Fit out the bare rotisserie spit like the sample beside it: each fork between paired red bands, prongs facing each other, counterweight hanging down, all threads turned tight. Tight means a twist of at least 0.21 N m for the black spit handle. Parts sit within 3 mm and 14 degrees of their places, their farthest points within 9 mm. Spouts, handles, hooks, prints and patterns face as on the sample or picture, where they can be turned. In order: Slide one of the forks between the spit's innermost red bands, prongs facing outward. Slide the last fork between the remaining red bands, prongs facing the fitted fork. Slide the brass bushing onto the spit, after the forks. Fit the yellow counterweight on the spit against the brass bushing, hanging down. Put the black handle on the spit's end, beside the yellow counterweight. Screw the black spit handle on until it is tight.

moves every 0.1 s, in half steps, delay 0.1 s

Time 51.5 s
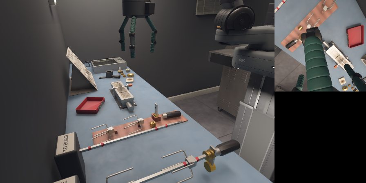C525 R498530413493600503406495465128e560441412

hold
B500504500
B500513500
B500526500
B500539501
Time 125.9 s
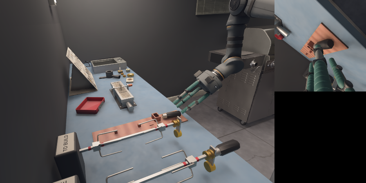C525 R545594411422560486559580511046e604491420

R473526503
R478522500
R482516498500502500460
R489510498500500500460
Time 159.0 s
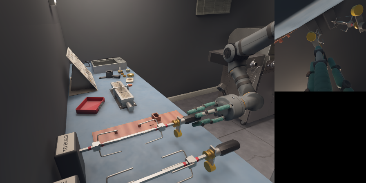C525 R552586376407500464534528410044e618541440

R500500500602500538500
R501500502605500539500
R501500502605500539500
R498500501603500537500
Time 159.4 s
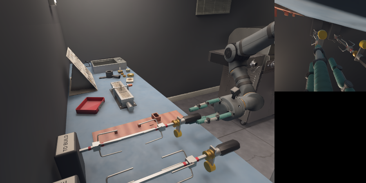C525 R552586376407500464516589456046e619541440

R498500501605500539500
R500500500605500539500
R500500500605500539500
R500500500605500539500
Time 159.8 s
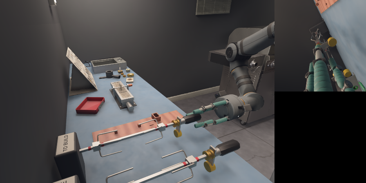C525 R551586376406500465488594532046e620540439

R500500500605500539500
R500500500603500537500
R500500500606500538500e512488490
R500500500605498539500
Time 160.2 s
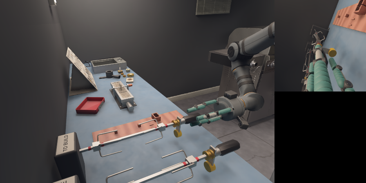C525 R551586376406500465467537587046e621540438

R499500498605498539500
R499500498605500539500
R500500500605500539500
R501500502605500539500
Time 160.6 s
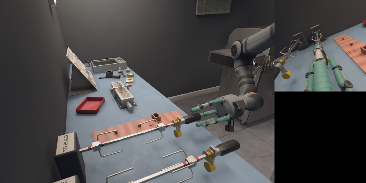C525 R551586376407500464468455584046e623537435

R500500500605500539500
R500500500605500539500
R500500500605500539500
R500500500605500539500e500482464
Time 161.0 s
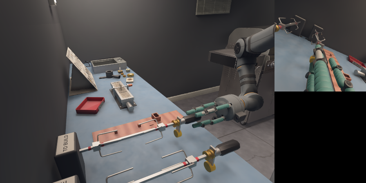C525 R551586376407500464490404524046e624535431

R500500500605500539500
R499500498603500540500
R499500498602500538500
R500500500602502538460
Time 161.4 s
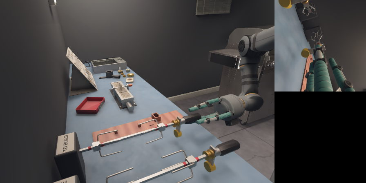C525 R551586376407500464520416449046e624531423

R500500500603502540460
R500500500596500537460
R500500500560500523460
hold
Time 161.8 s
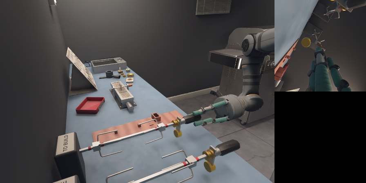C525 R551586376407500464535478409029e622529416

R502498499503500501500
hold
hold
hold
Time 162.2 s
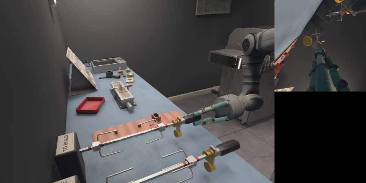C525 R551586376407500464535482408028e622529415

R502500499456500484500
R502500499411500467500
R502498499394500462500
R502498499393500460500
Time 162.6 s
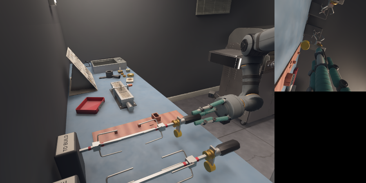C525 R551586376407500464529442424028e623530418

R502498499394500459500
R502498499395500461500
R502498499395500461500
R500498500395500461500
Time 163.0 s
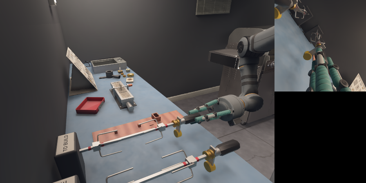C525 R551586376407500464504401491028e624533425

R500498500395500461500
R500498500397500460500
R500498500397498460500
R500498500395498461500
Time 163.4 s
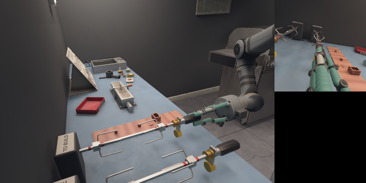C525 R551586376406500465476426563028e624536432

R500498500395498461500
R500498500397498460500
R501498502395498461500
R501498502395500461500
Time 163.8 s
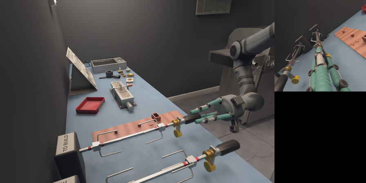C525 R551586376407500464464501593028e623538436

R501500502395500461500
R501500502395500461500
R501500502395500461500
R503500501395500461500
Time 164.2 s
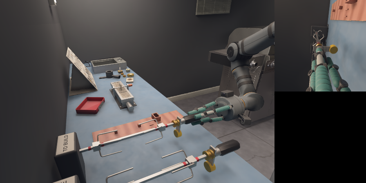C525 R551586376407500464476575562028e621540438

R503500501395500461500
R503500501397498460500
R503500501395498461500
R502500499395500461500
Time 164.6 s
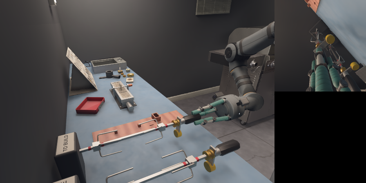C525 R551586376407500464504599489028e619541439

R502500499397500460500
R502500499397498460500
R502500499395498461500
R502500499402498464518
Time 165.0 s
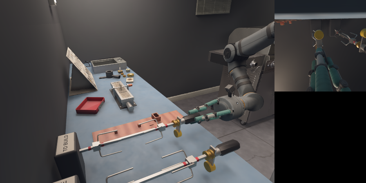C525 R551586376406500465529558423028e618541440

R502500499440498477500
R502500499486498493500
R499500498540500514500
R499500498583500532500
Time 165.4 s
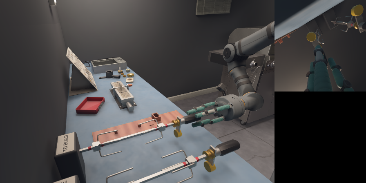C525 R551586376407500464535528410045e617541440

R500500500602500538500
R501500502606500538500
R500500500605500539500
R500500500606498541500
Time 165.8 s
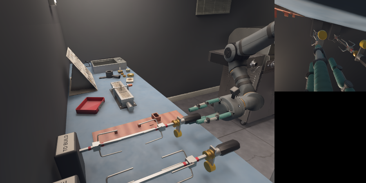C525 R551586376406500465517588456046e618541440

R500500500605500539500
R500500500605500539500
R500500500605500539500
R498500501605500539500
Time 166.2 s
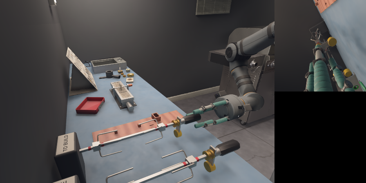C525 R551586376407500464488594532046e619540439

R500500500603500537500
R500500500605498539500
R500500500602498538500
R500500500605500539500
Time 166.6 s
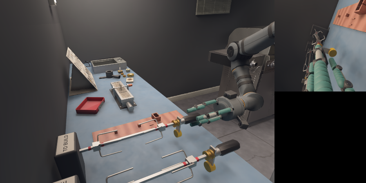C525 R551586376407500464466537586046e621539438

R499500498605500539500e512490485
R500500500605500539500
R500500500605500539500
R500498500605500539500
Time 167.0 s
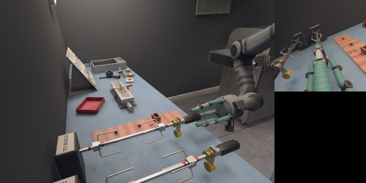C525 R551586376407500464468456584046e623538435

R500500500605500539500
R500500500603500540500
R500500500605500539500
R500500500603500537500
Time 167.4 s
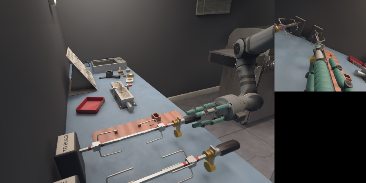C525 R551586376407500464490404526046e624535431

R500500500605500539500
R500500500603500540500
R500500500603500540500
R500500500605502539460
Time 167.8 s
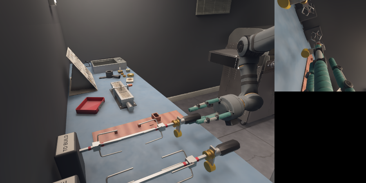C525 R551586376407500464519415451046e624532425

R500500500605502539460
R499502498595500536460
R499500498558500522460
R500500500523500509466
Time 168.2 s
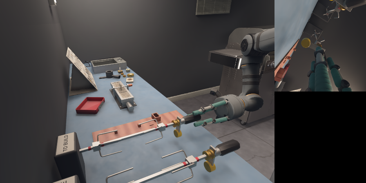C525 R551586376407500464535476409031e623529418

hold
hold
hold
hold
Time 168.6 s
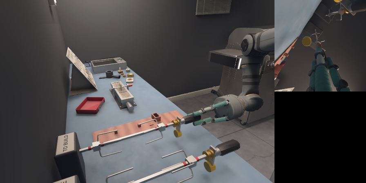C525 R551586376407500464535481408028e622529417

R500500500461500485500
R500500500424500471500
R500500500409500467500
R500500500409500467500
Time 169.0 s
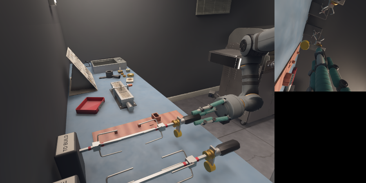C525 R551586376407500464530445422028e623530420

R500500500410500465500
R502500499410500465500
R502500499410500465500
R502500499410500465500
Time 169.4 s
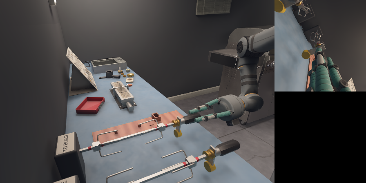C525 R551586376407500464509403477028e624533426

R502500499423498469500
R502500499436498475500
R502498499442498478500
R502498499445498479500
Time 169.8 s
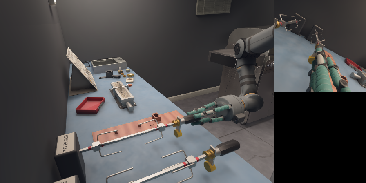C525 R551586376406500465488406532028e624535431

R502498499442498478500
R502498499442498478500
R502498499444498480500
R502498499442498478500
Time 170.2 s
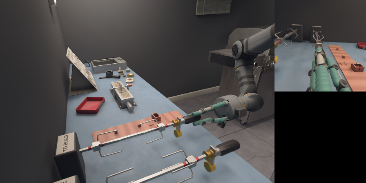C525 R551586376406500465475431567028e624537433

R502498499442498478500
R502498499444498480500
R502498499445498479500
R502498499444498480500
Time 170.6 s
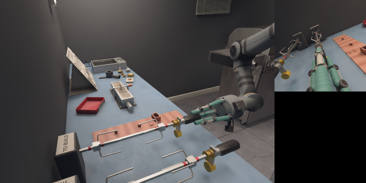C525 R551586376406500465466470589028e623538436

R502498499442498478500
R502498499442498478500
R502498499444498480500
R502498499444500480500
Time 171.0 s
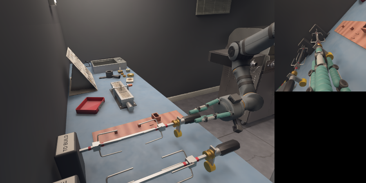C525 R551586376407500465465516592028e621539437

R502498499442500478500
R502498499442498478500
R502498499442498478500
R502498499444500480500
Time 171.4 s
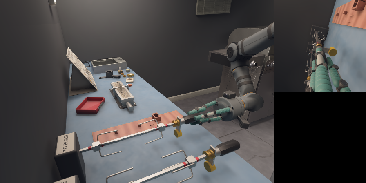C525 R551586376407500465471559576028e620540438

R503498501444500480500
R503498501442498478500
R503498501442498478500
R501498502444500480500
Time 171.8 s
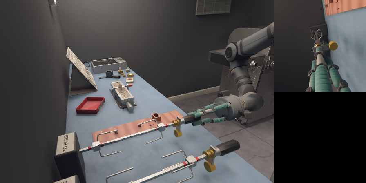C525 R551586376407500464483588545028e619540439

R500500500513500506500
hold
hold
hold
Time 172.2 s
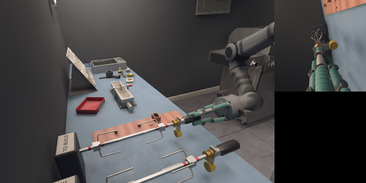C525 R551586376407500464483588545028e619540439

hold
R500500500493500497500
R500500500484500494500
R500500500477500491500
R502500499477500491500
